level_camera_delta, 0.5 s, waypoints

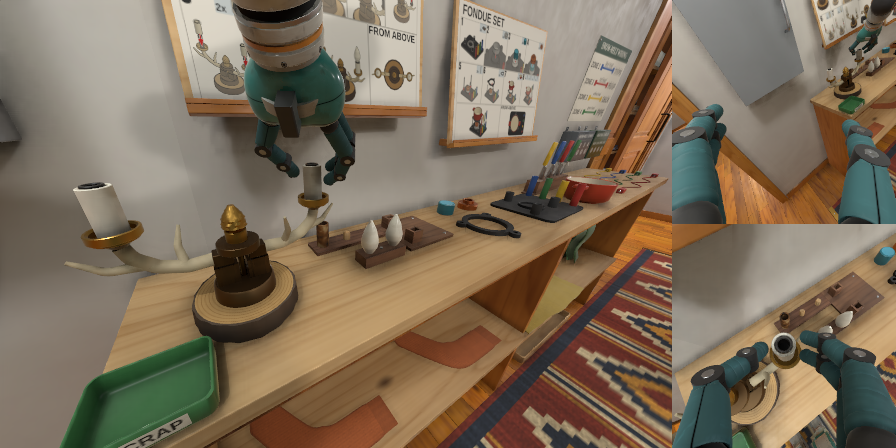R -34 60 311, 3 75 66, 100 2 -6, 34, tips 0 -26 145, 12 25 147, -12 25 146. L -416 -84 -256, -6 20 98, 91 41 -3, 126, tips 0 75 145, 12 -74 147, -12 -74 147. Base. Head -29 25. Camera 1072, 0 42 91, 100 0 0

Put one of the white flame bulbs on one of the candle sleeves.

R505490477490483499517t500491500i500508500m500509500 B500500500
